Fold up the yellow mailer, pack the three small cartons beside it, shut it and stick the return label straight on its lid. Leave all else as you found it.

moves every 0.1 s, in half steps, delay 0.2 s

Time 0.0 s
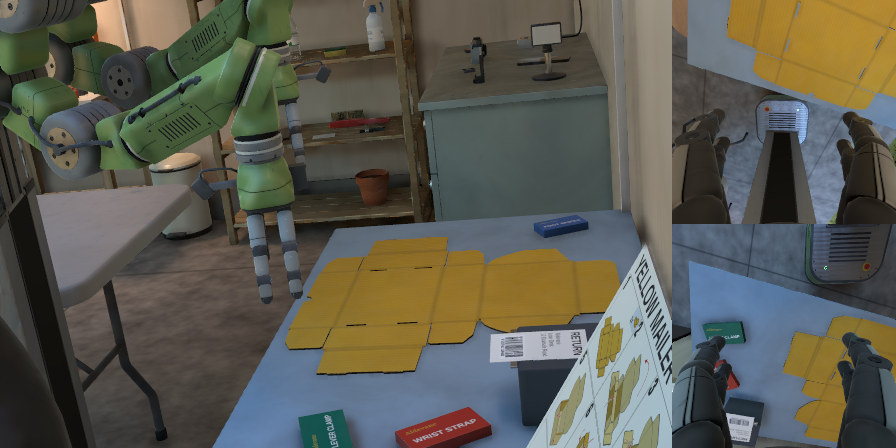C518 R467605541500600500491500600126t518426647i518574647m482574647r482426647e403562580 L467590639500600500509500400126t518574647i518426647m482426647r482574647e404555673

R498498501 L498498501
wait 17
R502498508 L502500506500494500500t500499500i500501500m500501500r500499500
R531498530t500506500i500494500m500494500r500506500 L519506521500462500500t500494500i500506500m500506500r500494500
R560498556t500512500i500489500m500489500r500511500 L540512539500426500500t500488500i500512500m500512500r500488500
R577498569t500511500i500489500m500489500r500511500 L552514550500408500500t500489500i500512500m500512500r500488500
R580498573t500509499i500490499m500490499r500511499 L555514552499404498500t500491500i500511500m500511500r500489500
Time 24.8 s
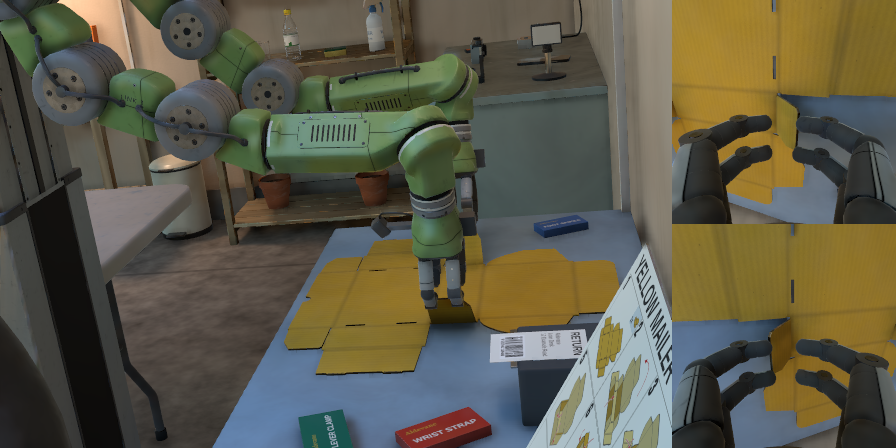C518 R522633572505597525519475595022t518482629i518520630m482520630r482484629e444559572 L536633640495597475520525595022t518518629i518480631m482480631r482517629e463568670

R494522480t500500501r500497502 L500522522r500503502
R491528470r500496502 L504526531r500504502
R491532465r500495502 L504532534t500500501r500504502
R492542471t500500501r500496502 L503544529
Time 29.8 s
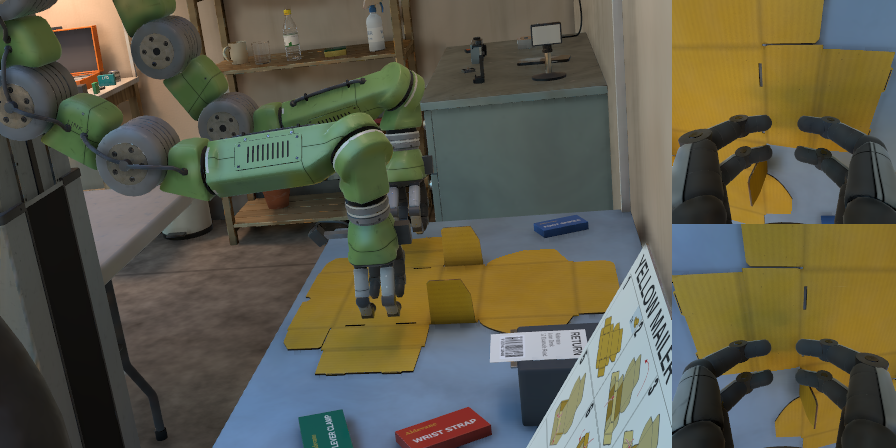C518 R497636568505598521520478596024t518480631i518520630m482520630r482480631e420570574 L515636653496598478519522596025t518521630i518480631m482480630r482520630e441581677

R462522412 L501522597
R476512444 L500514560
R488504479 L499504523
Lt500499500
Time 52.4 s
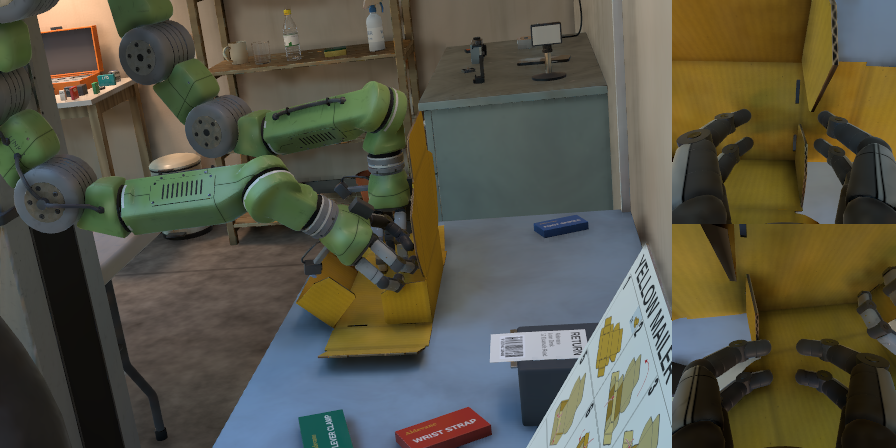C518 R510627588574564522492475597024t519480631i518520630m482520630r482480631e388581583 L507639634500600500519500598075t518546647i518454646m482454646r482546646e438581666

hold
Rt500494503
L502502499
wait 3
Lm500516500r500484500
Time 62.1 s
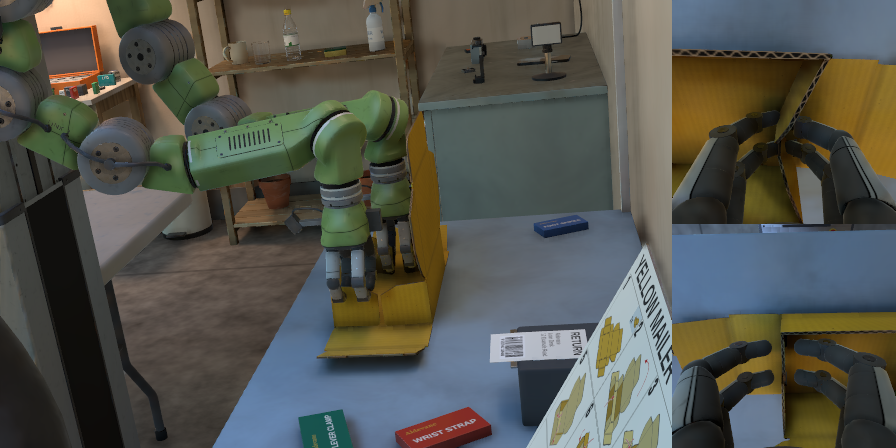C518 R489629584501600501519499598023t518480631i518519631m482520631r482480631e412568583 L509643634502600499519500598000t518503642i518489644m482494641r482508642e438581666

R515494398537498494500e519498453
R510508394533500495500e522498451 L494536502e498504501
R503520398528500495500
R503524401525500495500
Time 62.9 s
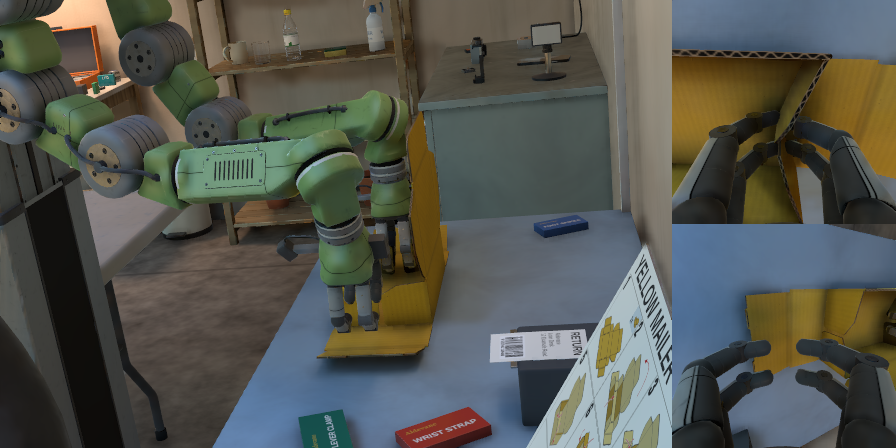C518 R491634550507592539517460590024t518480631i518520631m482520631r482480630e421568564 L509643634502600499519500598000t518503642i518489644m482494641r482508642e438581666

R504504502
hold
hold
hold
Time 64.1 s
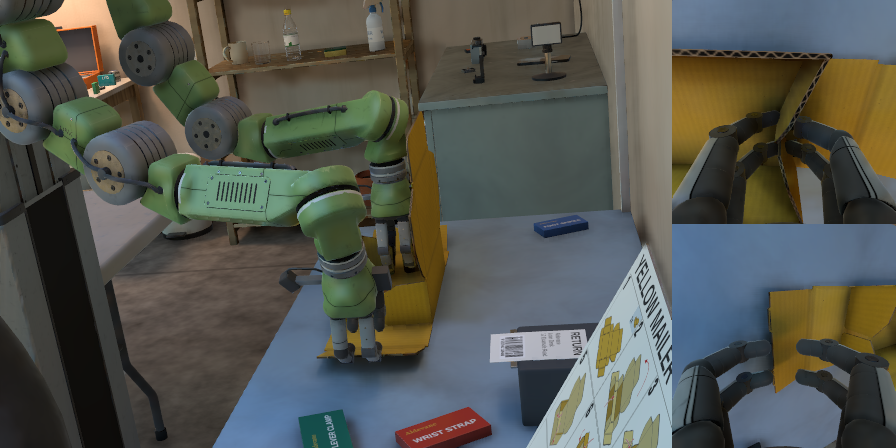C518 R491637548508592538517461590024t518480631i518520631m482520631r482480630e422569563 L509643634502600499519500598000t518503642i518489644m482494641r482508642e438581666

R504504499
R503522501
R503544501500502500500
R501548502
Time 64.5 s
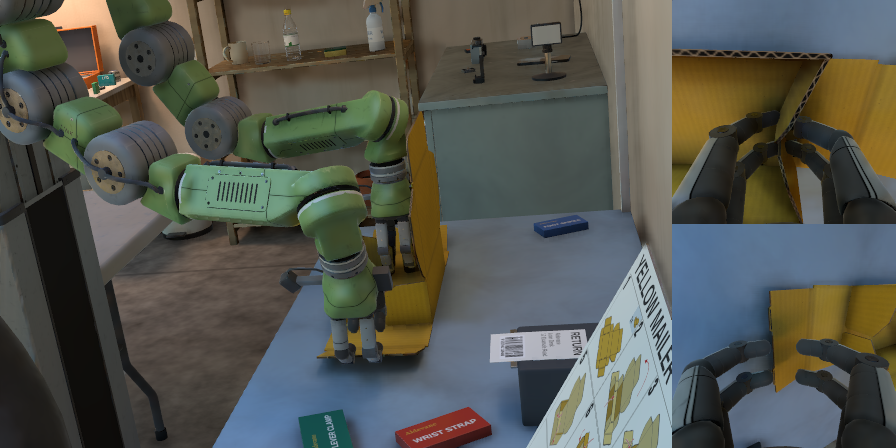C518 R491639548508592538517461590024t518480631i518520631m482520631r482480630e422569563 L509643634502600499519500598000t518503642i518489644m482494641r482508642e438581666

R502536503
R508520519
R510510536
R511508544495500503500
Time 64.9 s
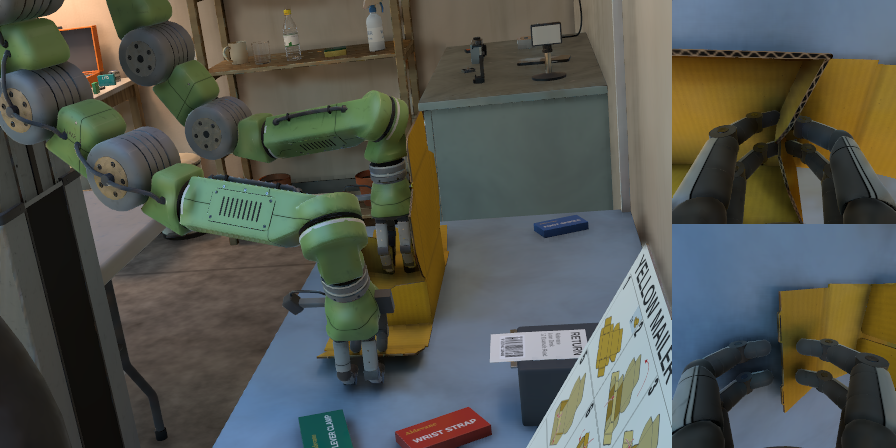C518 R491646549508592538518461590024t518480630i518520631m482520631r482480630e422571563 L509643634502600499519500598000t518503642i518489644m482494641r482508642e438581666

R511506544491500504500
R512496538488500503500
R511482534487500502500
R511460534
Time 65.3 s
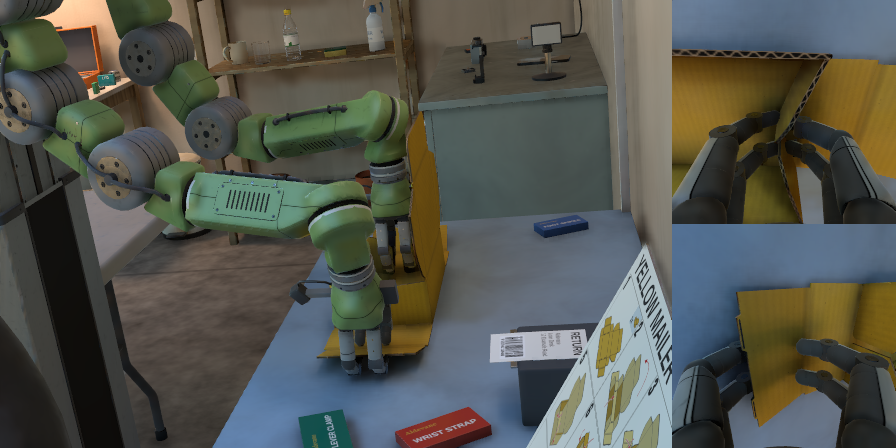C518 R493646558506594532518467593024t518480631i518520631m482520631r482480630e421572568 L509643634502600499519500598000t518503642i518489644m482494641r482508642e438581666

R510444536
R511438541
R513442544503500501500
R514448549507500500500
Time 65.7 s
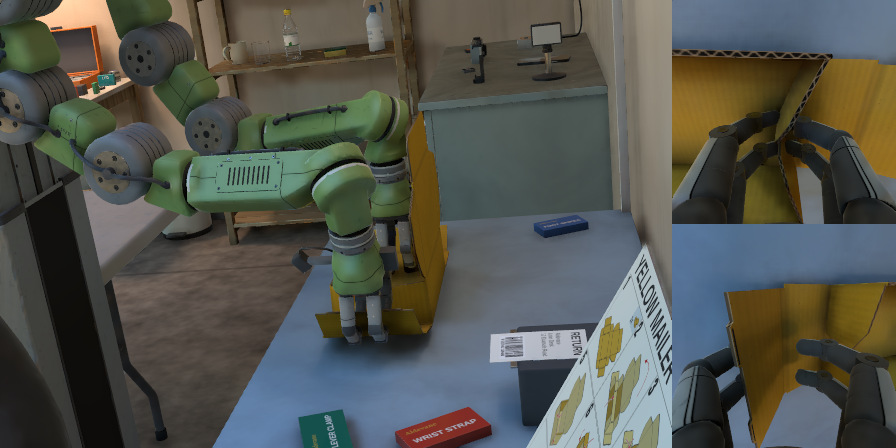C518 R494635565506596529518471594025t518479631i518520631m482520631r482479631e419570573 L509643634502600499519500598000t518503642i518489644m482494641r482508642e438581666

R516454555510500500500
R516462559512500499500r500501500
R517470564514500500500
R518482568516500499500
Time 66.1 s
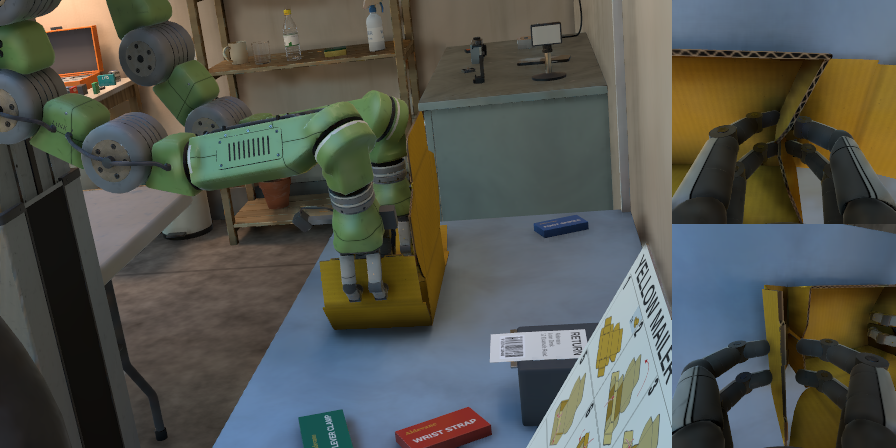C518 R496625576507594533518466592025t518479631i518520631m482520631r482480631e418567575 L509643634502600499519500598000t518503642i518489644m482494641r482508642e438581666

R519488567518500498500t500502499
R509478542519500496500
R500460510525498495500
R496468508533498495500
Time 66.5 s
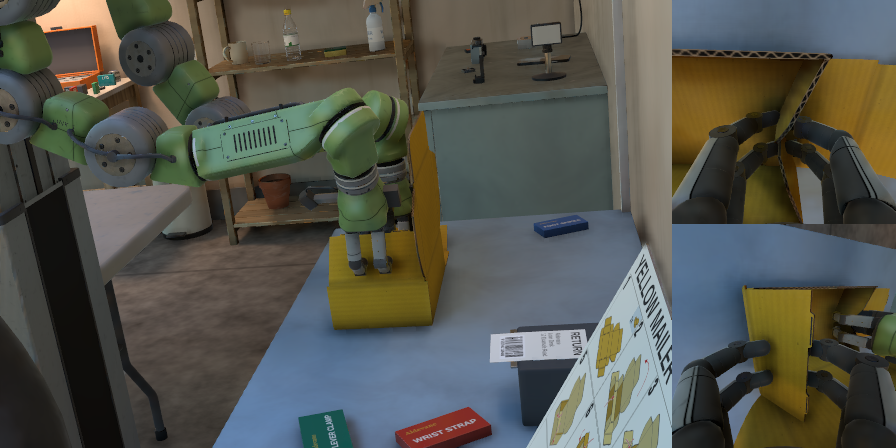C518 R498619589510588546517453586024t518480630i518520631m482520631r482480631e418566577 L509643634502600499519500598000t518503642i518489644m482494641r482508642e438581666

R499490523535500495500
R502510535531500496500
R502520535521500495500
R493534507509500499500t500499501
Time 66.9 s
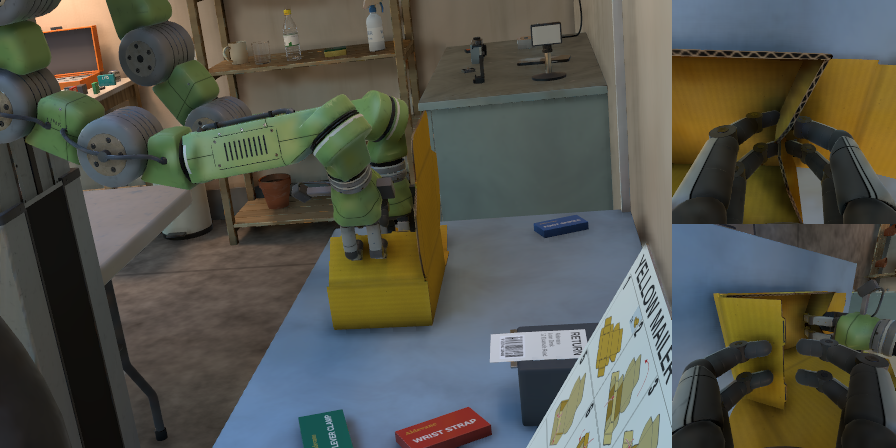C518 R498616593512577563515436575023t518481630i518520631m482520631r482480631e417566575 L509643634502600499519500598000t518503642i518489644m482494641r482508642e438581666

R481544469498500501500
R479548449494500502500
R487544449494500502500r500498501
R494538463492500503500t500498501
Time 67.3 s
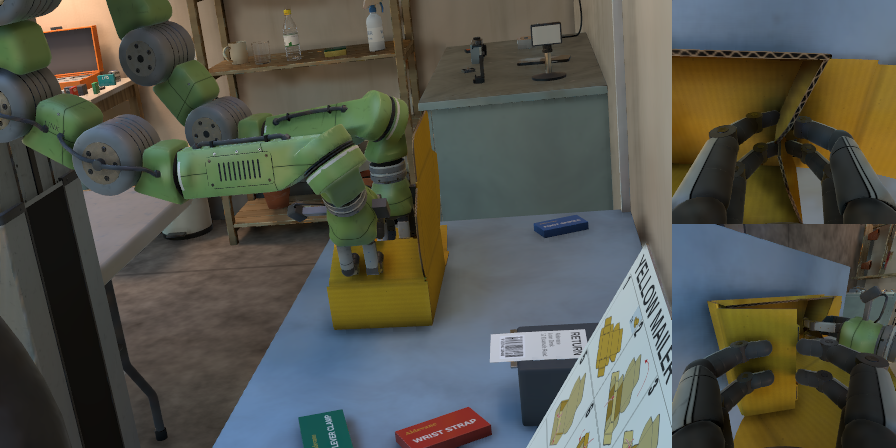C518 R494624588513575564514434574023t518481630i518520631m482520631r482481630e415568574 L509643634502600499519500598000t518503642i518489644m482494641r482508642e438581666

R500532478489500502500
R501530497482500502500
R499532516476502500500
R498530521472502498500r500501500
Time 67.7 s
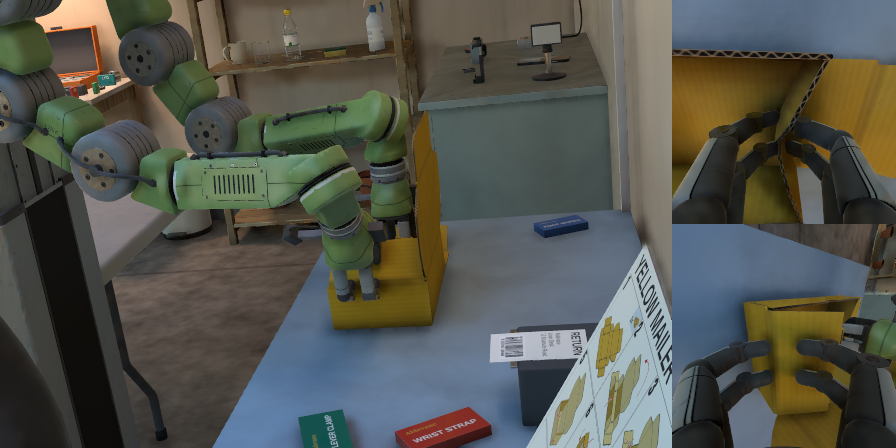C518 R493628584512580559515440578025t518480631i518520630m482520630r482480631e414570573 L509643634502600499519500598000t518503642i518489644m482494641r482508642e438581666

R497524514473502499500t500501500i500500502r500501500
R498518508473502499500
R497520507474502501500
R496520505474500501500i500500503
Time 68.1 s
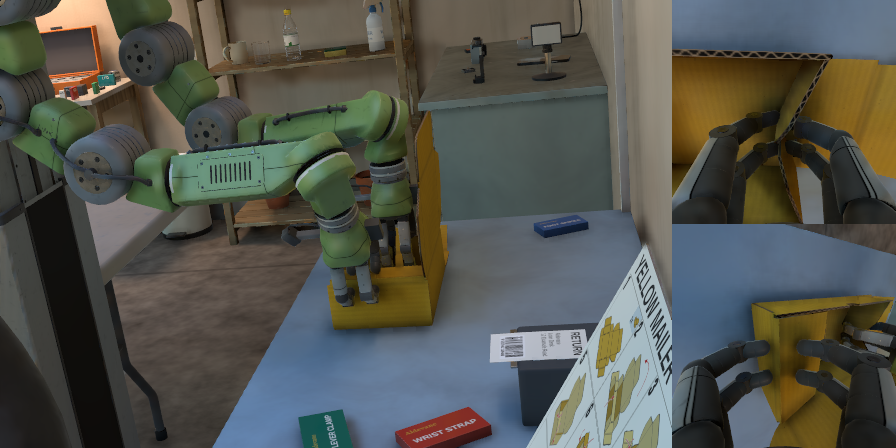C518 R492632586514589543515455588025t518479631i518520629m482520630r482480631e410571578 L509643634502600499519500598000t518503642i518489644m482494641r482508642e438581666

R496524505476500500500i500499503
R498524504476502500500t500501500
R498526504476504500500
R497532502473504499500
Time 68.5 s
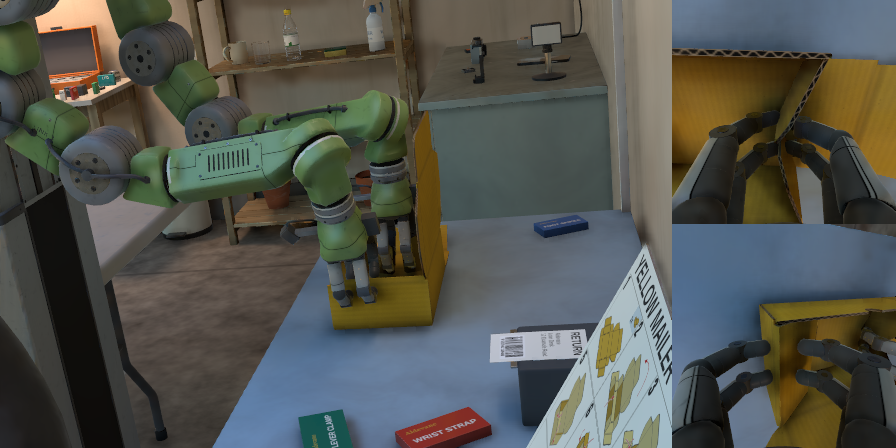C518 R491635586515595527516471594027t518480631i518522631m482520630r482480631e407572580 L509643634502600499519500598000t518503642i518489644m482494641r482508642e438581666

R495542503468504500500t500501499i500496500
R495546503471502500500
R495542503478502500500i500495499r500501499
R497530502488502501500
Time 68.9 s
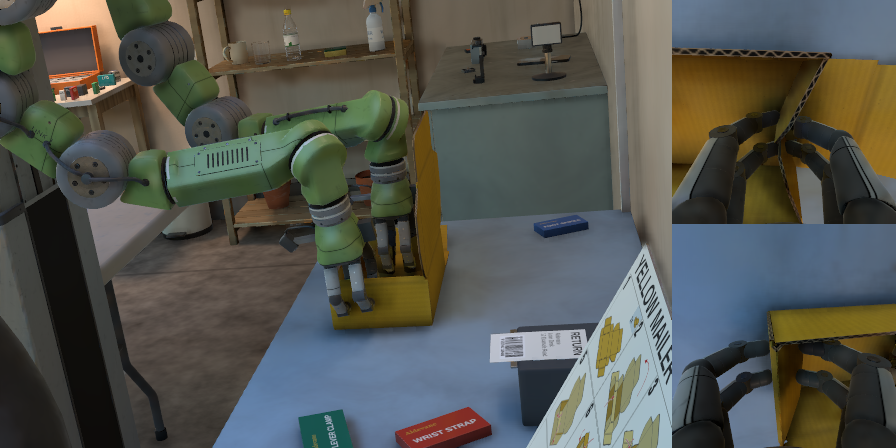C518 R490641586515599508518489598026t518480630i518522632m482520630r482480631e405574583 L509643634502600499519500598000t518503642i518489644m482494641r482508642e438581666

R500518500i500496499
R503510501498500501500t500502500i500496499
Rr500501500
Ri500496499
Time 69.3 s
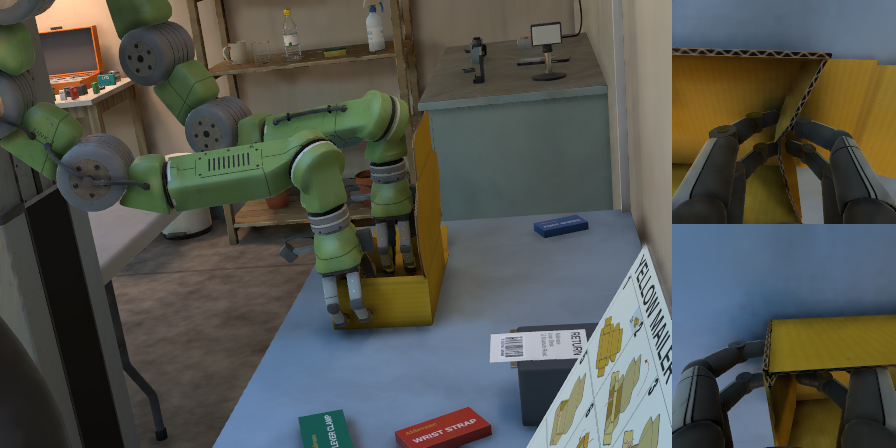C518 R489644586515599503519494598025t518480630i518521632m482520630r482480630e404575583 L509643634502600499519500598000t518503642i518489644m482494641r482508642e438581666

hold
Ri500495498
Rt501502501
Rr500501501 Lt500502503i500513495m500505500r500494500
L494532502t500501501i500506498m500502500r500497500
Ri500495498 L494526502t500499500i500500501m500501500r500499500
L496506501t500498499i500497502m500500499r500500499
L497498502t500499500i500497502m500499499r500501499
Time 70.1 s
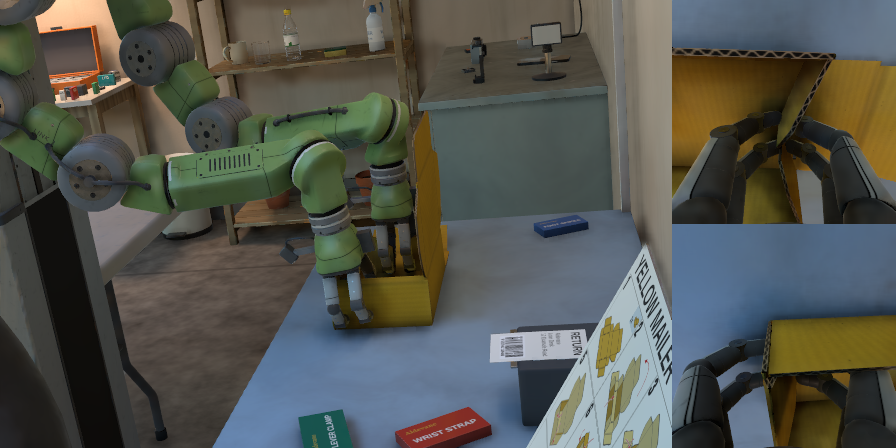C518 R489645586514599503519495598024t519480631i518520630m482520630r482480631e404575583 L508644634501600500519500598000t518506644i518490644m482493643r482509643e438582666

L497492509t500500499i500497501m500498499r500502499
Rt499501499r500502499 L501486519t500512503i500487503m500495497r500504496
L501480523t500537505i500466503m500485492r500514491
L503474522t500542504i500465502m500480492r500518491
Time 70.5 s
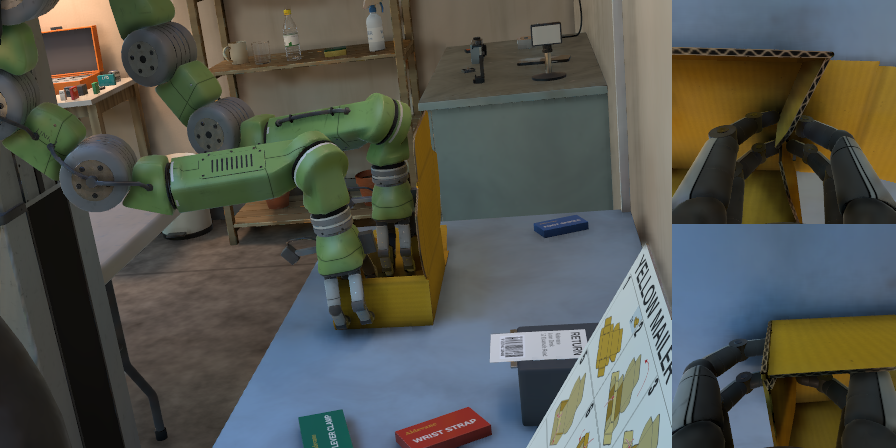C518 R490645586514599503519495598024t519480631i518520630m482520630r482480631e404575583 L508643635500600500519500598004t518506643i518486645m482491642r482511642e438582667

L501456516t500531501i500473500m500479494r500520494
L501438509t500515498i500487498m500480504r500519504
Rt500502499 L501428504t500505498m500482511r500517512
Ri500497499 L499430498t500501499i500499499m500488511
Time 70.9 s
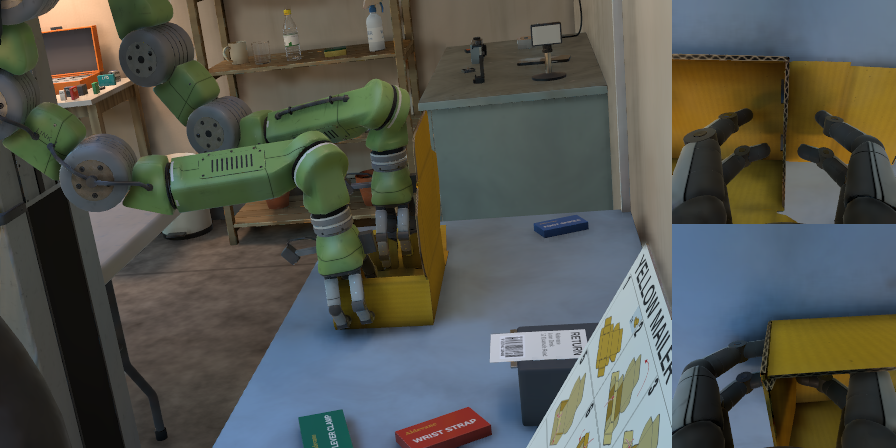C518 R490645586514599503519495598024t518480631i518520630m482520630r482480631e404575583 L509636639501600500519500598081t518548648i518452648m482471634r482529633e438581668

L497442468483500504500t500498499i500501499m500495506
L497456429465502509500t500497500i500503500r500500502
L498466409455502512500t500496500i500504500
L500466401451500510500t500496500i500504500
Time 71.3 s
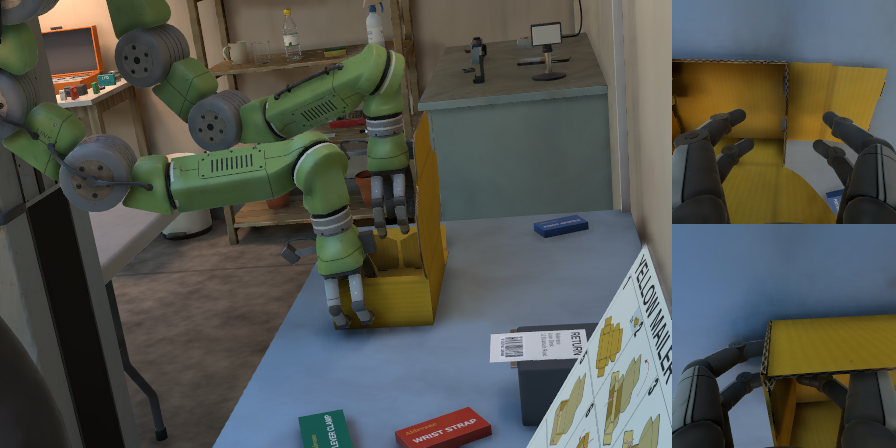C518 R490645586514599503519495598024t518480630i518520630m482520630r482480631e404575583 L509623635499600492519508598084t518550647i518450647m482456645r482544645e440577667

Ri500497500 L497468400449500511500t500496500i500505500
Rt500502500 L496468399447500512500t500496499i500504499
L494476400448500509500
Ri500498500 L492484396446500506500i500502499
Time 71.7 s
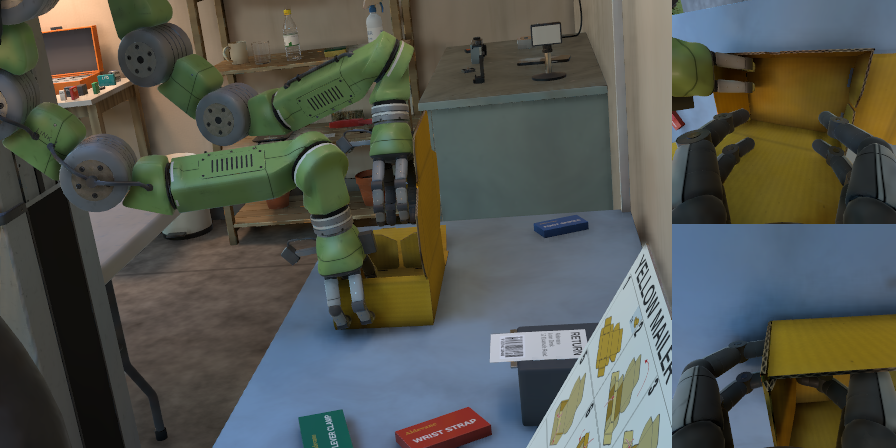C518 R490645586514599503519495598024t518480630i518520630m482520630r482480631e404575583 L508616613492591459518541589075t518545647i518455647m482457645r482543645e444575666

L488496397447500505500
L486500395447500505500
L486512398453500503500
L485526404462500502500
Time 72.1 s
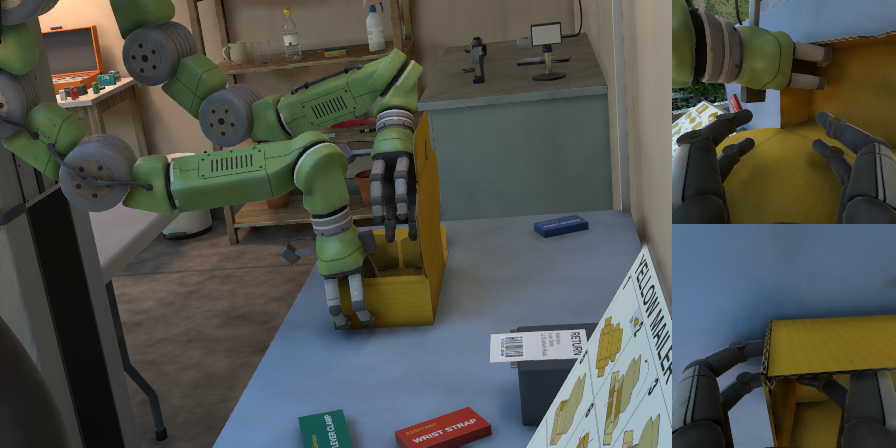C518 R490645586514599503519495598024t518480631i518520630m482520630r482480631e404575583 L507613591487570430516571569070t518543646i518457646m482457645r482543645e444577664

L489530437478500500500
L493526476490498500500
R498500501 L500520500
L499520506
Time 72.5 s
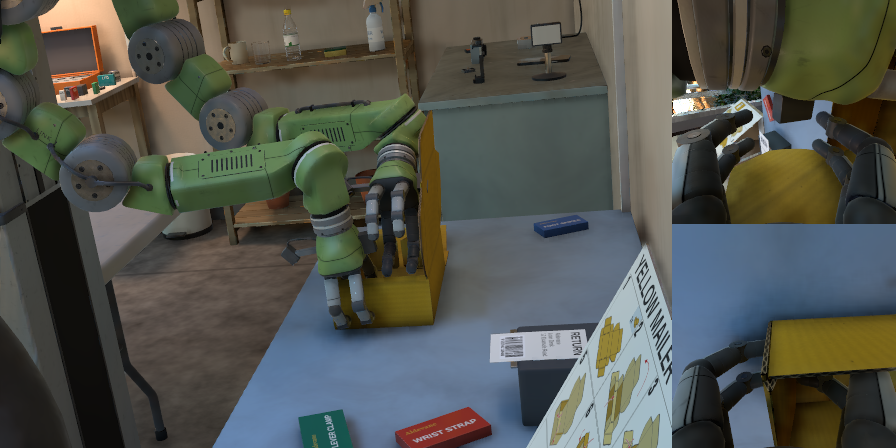C518 R490645586514599503519495598023t518480631i518520630m482520630r482480631e404575583 L504617574485554417515584552070t518543646i518457646m482457645r482543646e445578661

Ri500498500r500501499 L499518506t500503500r500503500
Lr500506500
Lt500508500r500508500
Ri500499500 Lt500510500r500510501
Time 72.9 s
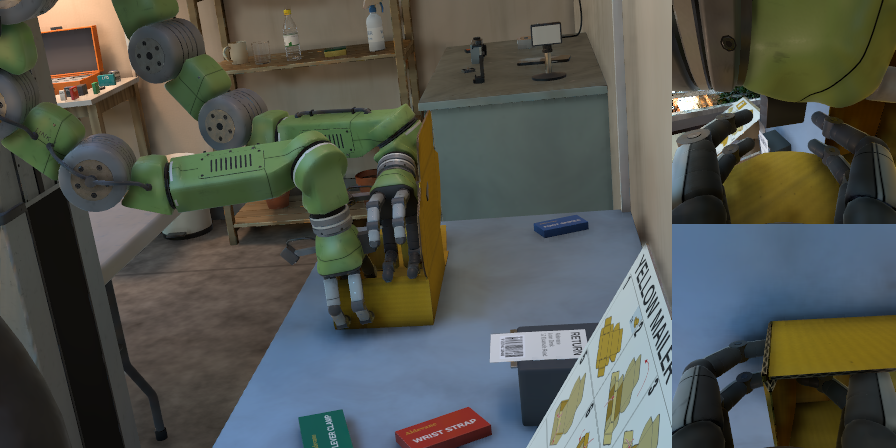C518 R489645586514599503519495598024t518480631i518520631m482520630r482480630e404575583 L505618575487553416515585551063t518537645i518457646m482457645r482536645e445578662

Lt500511500r500512501
Lt500512500r500513500
Rt500501499m500498500 Lt500513500r500514500
R500502500m500495500r500500501 L497512502t501513500r500514500
R499502498t500500499 L497510502t501514500r500515500
R501502497t500502499i500497499m500497499r500503499 L497508502r500515500
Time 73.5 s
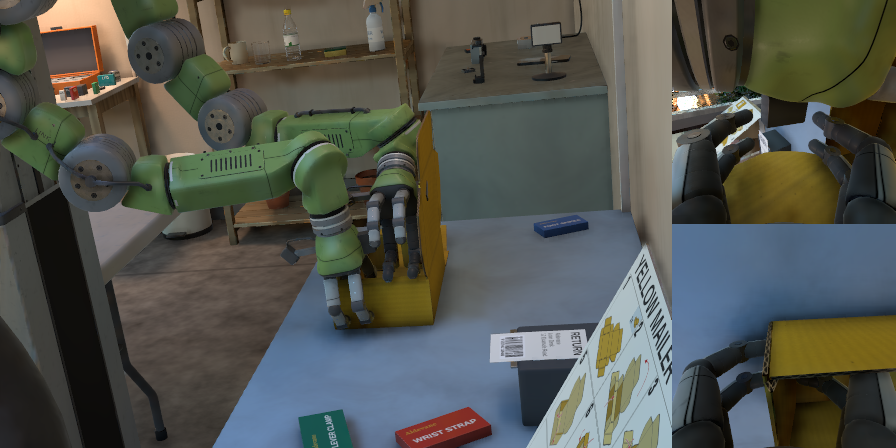C518 R489645586515599503519495598024t518480630i518520631m482519631r482480630e404575583 L505618574487553416515585551066t518539645i518457646m482457645r482539645e445578662

R499502496t500510495i500485492m500486492r500516492 L497508502t500513500
R499502496t500517490i500475483m500476483r500525483 L497510502t500512500r500514500
R499502496t500519489i500472480m500473479r500527481 L497510502t500512500
R499498498t500514492i500479486m500479485r500523484
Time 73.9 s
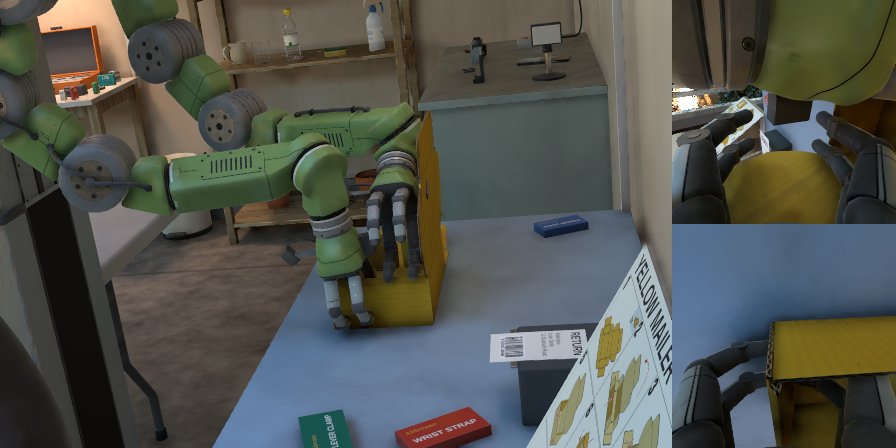C518 R489646585514599502519495598010t518486627i518512627m482512628r482486628e404575583 L505617574487553416515585551071t519544645i518457646m482457645r482544645e445578662

R499496498t500512494i500481488m500481487r500521487 Lt499508500
Rr500521486 Lr500509499
Ri500481487m500480486 Lt499506501r500508500
Ri500481486m500480485 Lr500507500
Lt500505501
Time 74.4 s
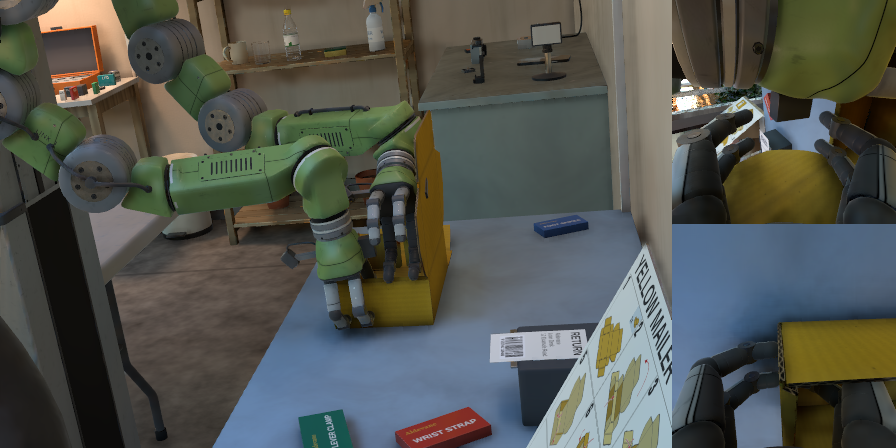C518 R489646585514599502519495598005t518489627i518510627m482510628r482489628e404575583 L505617574487553416515585551072t518546646i518457646m482457645r482545646e444578662

Lt500504500r500507500
Lr500506500
Lt500504499
Lt500503499r500506500
Lr500506500
Lt500503500r500506500
Lt500503500r500506500
Lr500505500
R498496501 Lt500503500
R496494501 Lt500502500
hold
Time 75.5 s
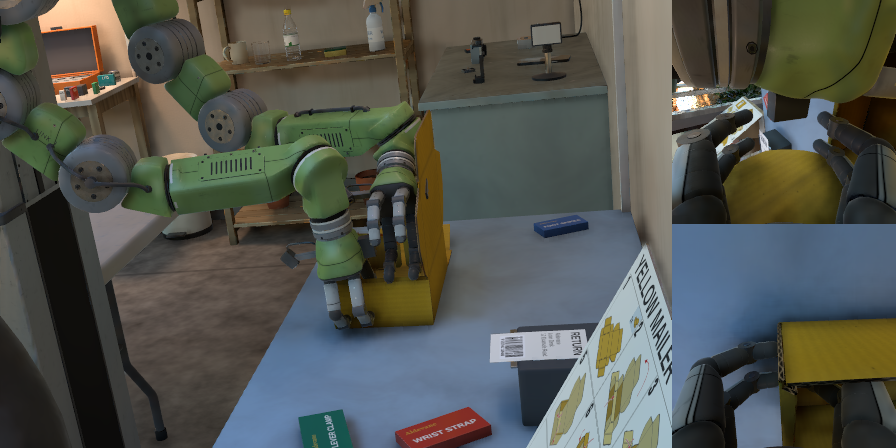C518 R489646585514599502519495598005t518489627i518510627m482510628r482489628e404575583 L505617574487553416515585551071t518544645i518457646m482457645r482544645e444578662

hold
L494506499
L494504499
hold
L496502498
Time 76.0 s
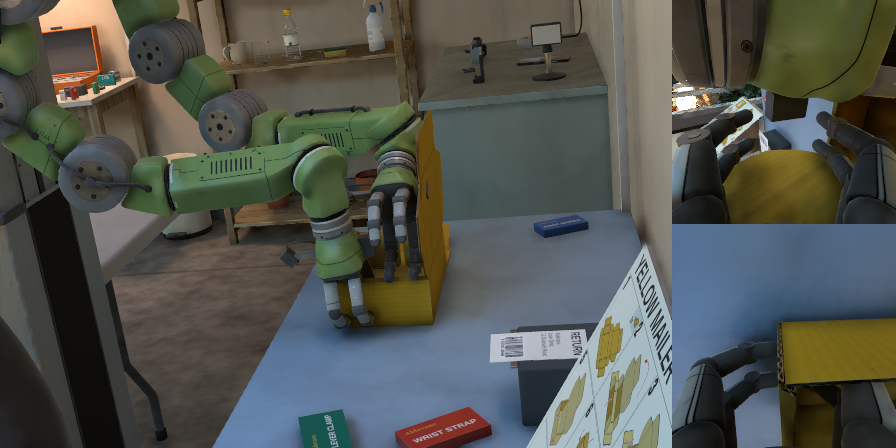C518 R489646585514599502519495598005t518489627i518510627m482510628r482489628e404575583 L505617574487553416515584551070t518543645i518457646m482457645r482543645e444578662

Lr500505500
Lt500502500
Lt500501500r500504500
Rm500480484r500521484 Lr500503500
Lt500500501
hold
Lt500499500r500503500
hold
Rt500508495i500485490m500484488r500517488 L496504501r500502501
Rt500503498i500494497m500494496r500506496 L497510502
R498496501t500499500i500500501m500500501r500500501 L498518504
Ri500501500m500501500r500499500 L496524505
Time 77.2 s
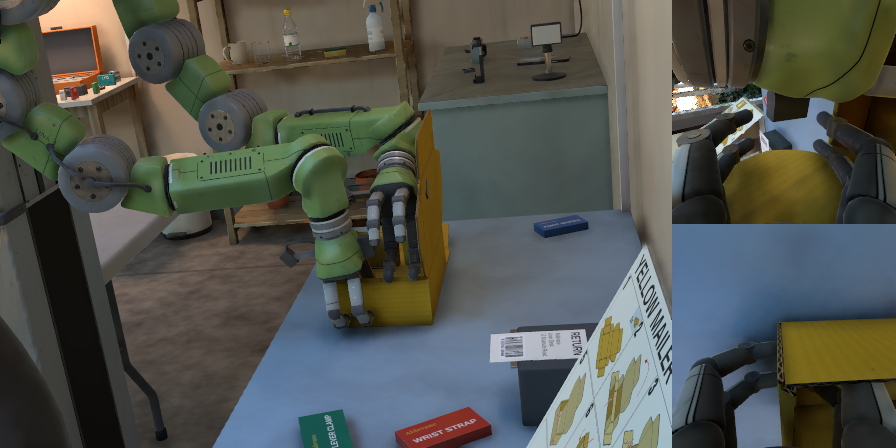C518 R489646585514599503519495598005t518489627i518510627m482510628r482489628e403575583 L505617574487553416515585551070t518543645i518457646m482457645r482543645e444578662

Rt500498500i500502500m500502500r500498500 L496528505r500506500
Rt500498500i500502499m500502499 Lr500509500
Rr500499499 Lt500508501r500512500
L497520499t500510501r500514501
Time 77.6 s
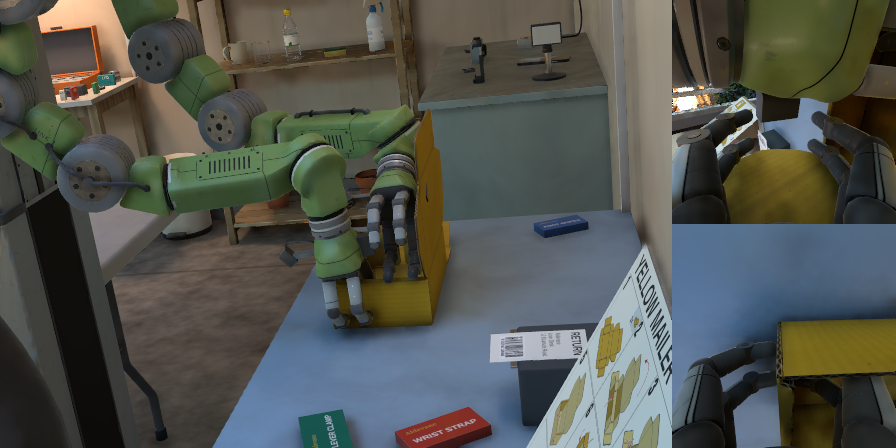C518 R489645585515599503519495598009t518487628i518512628m482512629r482487629e403575583 L505619575487553416515585551063t518536645i518457646m482457645r482535645e444578662

Lt500512501r500516501
Lt500514501r500518500
Ri500499499 Lt500515501r500519500
Lt500516500r500520500
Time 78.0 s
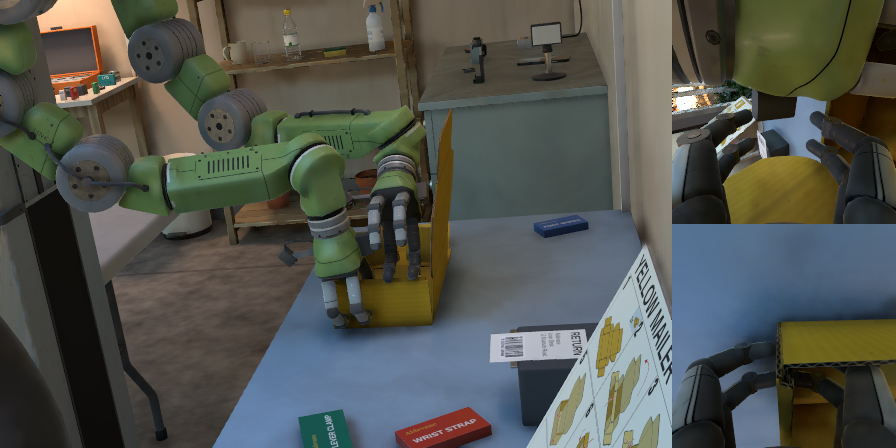C518 R489645585515599502519495598012t518486628i518513628m482513628r482486628e403575583 L505619575487553416515585551063t519536645i518457646m482457645r482536645e445578662

Lt500516500r500521500
R501502497 Lt500517500r500521500
R502504496 Lt500517500r500522499
Ri500499499 Lr500522499
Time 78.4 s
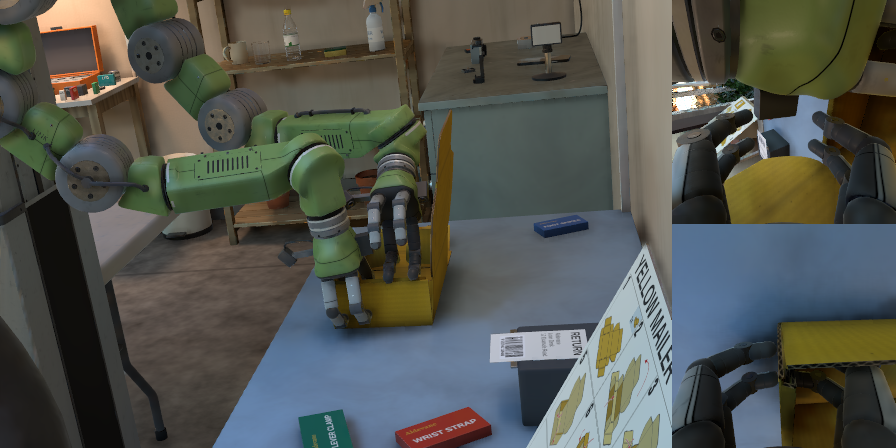C518 R489645585515599502519495598012t518486628i518513628m482513628r482486628e403575583 L505619575487553416515584551066t519539645i518457646m482457645r482538645e445578662

Lt500517500r500522499
Rm500499500
Lt499517500r500522498
Rt500503503i500503503m500503503r500502503 L497524502r500522498
L496520501t499517499r500522498
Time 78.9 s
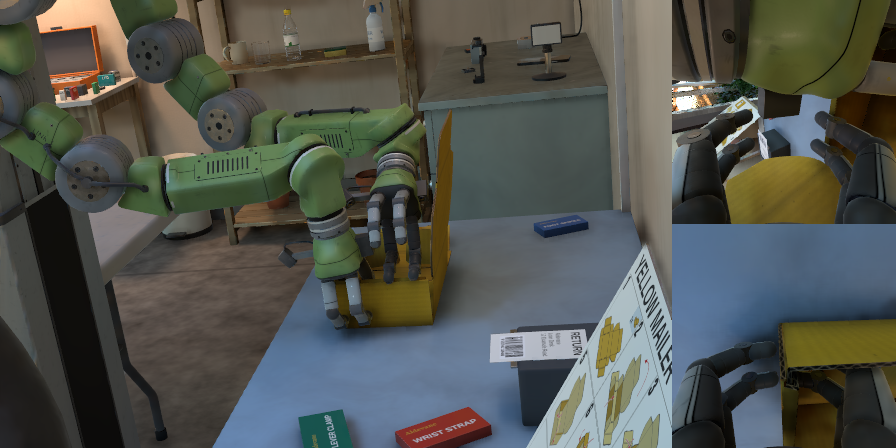C518 R489646585515599502519495598012t518486628i518513627m482513628r482486628e403575583 L505618575487553416515585551068t519542645i518457646m482457645r482541646e445578662

Rt501504502i500503503r500503502 L496516501r500522498
R503500501t501504500r500505500 L496514501
Rt500504500r500505500 L497514502
Rt500501500r500505500
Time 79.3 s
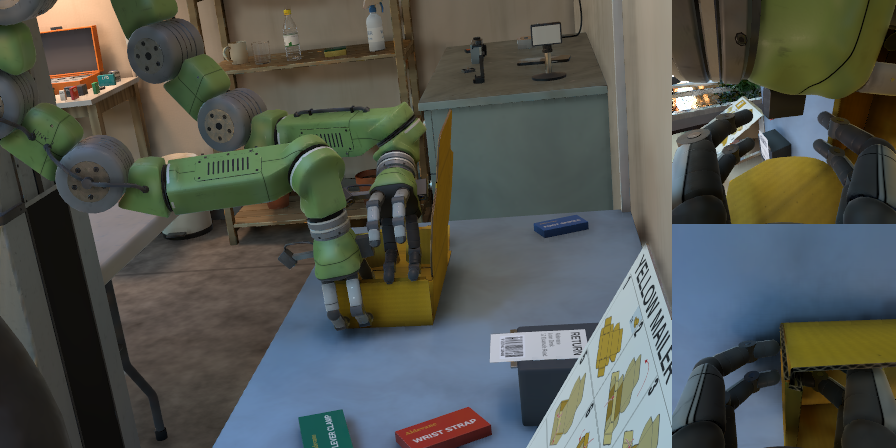C518 R489646584515599502519495598010t519490631i518516630m482516631r482490631e403575583 L505617574487553416515585551073t518547645i518457646m482457645r482546645e445578662

Rt500502498i500494498m500494497r500505497 Lt500510500r500516498
Rt500509492i500482489m500482489r500516488 Lt500509500
Rt500516487i500473481m500473480r500524479 Lt500507500r500514499
Rt500516487i500474480m500473480r500527477 Lt500506500r500513499
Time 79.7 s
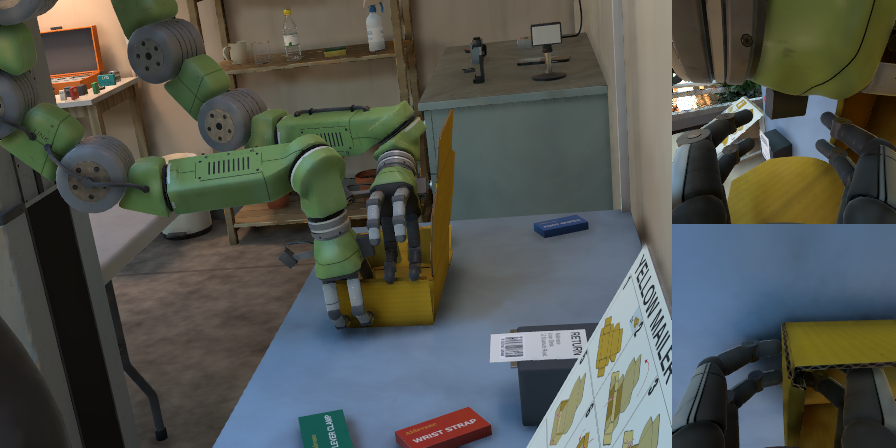C518 R489646584515599502519495598005t519492629i518514630m482513630r482492630e403575583 L505617574487553416515585551074t518548645i518457646m482457645r482547645e445578662

Rt500516488i500474481 Lt500506500r500513499
Lt500505500r500513499
Lt500504500r500512499
Lt500504500r500512499
Lt500503500r500512499
Lr500511499
Lt501503500
Lt501502500
Lr500511500
